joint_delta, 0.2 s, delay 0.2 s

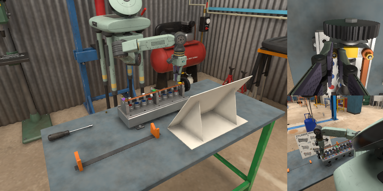R joints 46 115 -77 100 -63 98 148, 690 73 177, 0 0 -100, 100 -1 0, 6. Torso joints 603. Base. Camera 1553 -669 652, -77 44 -47, 51 86 -3

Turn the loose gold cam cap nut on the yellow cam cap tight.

R500501500500500500502508
